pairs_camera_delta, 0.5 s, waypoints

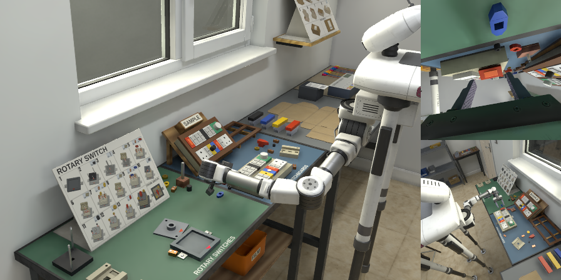R 99 142 1827, 47 15 87, -83 -25 49, 65. Base. Camera 971, 3 -91 -42

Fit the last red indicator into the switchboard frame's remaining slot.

position x=+12 y=+10 z=+28 rotation rx=-0.9 ry=-0.8 rz=+0.6 | base forward=+0 left=+0 turn_left=+0.0
